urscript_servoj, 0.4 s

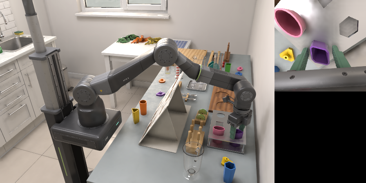R joints -13 70 37 0 73 47, 775 96 932, 0 0 -100, 57 82 0, 53. Torso joints 532. Base. Camera 695 -865 1685, -34 80 -50, 93 36 -6
servoj([-0.2255, 1.2141, 0.6520, -0.0039, 1.2731, 0.8288])
rq_move(132)
set_torso([0.532])
set_base([0.000, 0.000, 0.0000])

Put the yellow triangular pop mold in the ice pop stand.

servoj([-0.2278, 1.1611, 0.6703, -0.0042, 1.3058, 0.8310])
set_base([0.000, 0.000, -0.0003])
